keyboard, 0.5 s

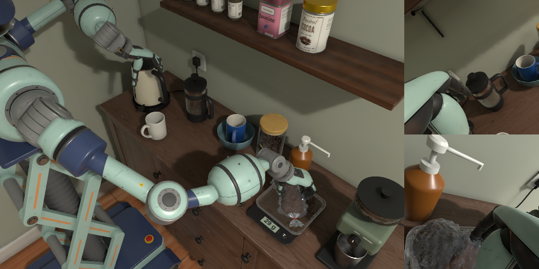R 267 871 606, 0 100 2, 99 0 11, 52, tips 15 2 124, 21 67 126, 4 70 127, -13 80 122. L -219 635 945, 0 100 0, -73 0 -68, 96, tips 15 12 123, 21 -106 124, 4 -106 125, -13 -107 122. Camera 950, -3 70 71, 100 4 0

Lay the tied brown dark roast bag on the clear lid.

R> x15
